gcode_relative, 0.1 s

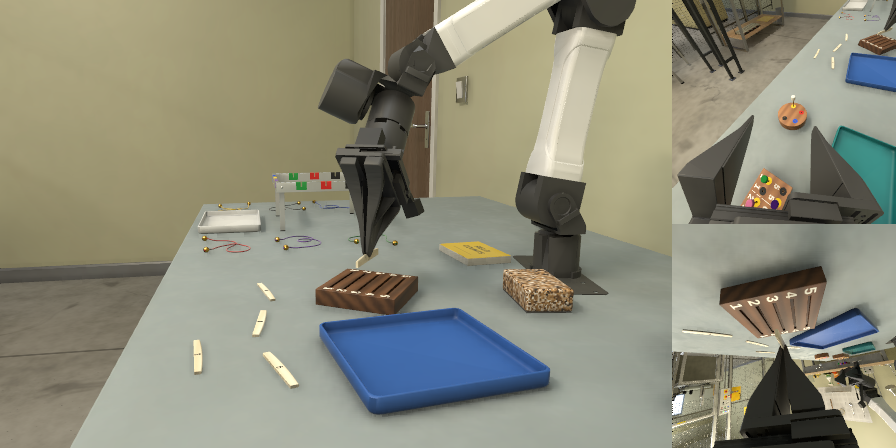R 332 -183 65, 24 62 -75, -93 36 0, 2. L 321 372 124, 63 -64 -45, -77 -58 -26, 75. Camera 342 460 217, 5 -98 -19, -100 -5 -1

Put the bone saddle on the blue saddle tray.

T1 G91 G1 X-0.6 Y0.6 Z0.3 A-0.1 B0.2 C-0.2 S0.0
